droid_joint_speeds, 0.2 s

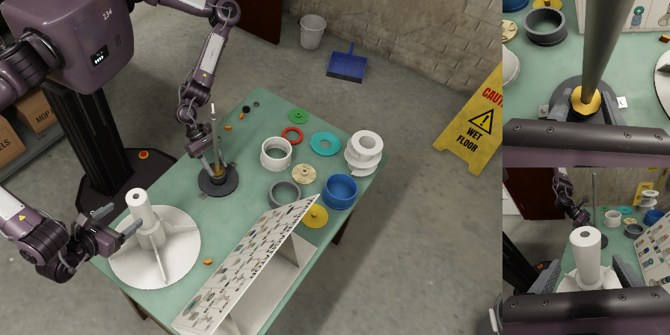R joints 118 75 -138 80 -61 75 -169, 443 -361 976, 0 91 -42, 100 0 0, 81. L joints 63 33 -108 106 -10 -57 102, 487 2 770, 67 -23 -71, -32 -95 0, 45. Torso joints 699. Base. Camera 954 -664 1915, -26 52 -82, 88 48 2

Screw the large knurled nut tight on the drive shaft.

[0.00, 0.00, -0.01, 0.00, 0.00, 0.00, -0.01, 0.26, 0.04, 0.03, -0.03, 0.01, 0.00, 0.13, -0.06, 0.63, 0.000, 0.000, 0.000, 0.00]
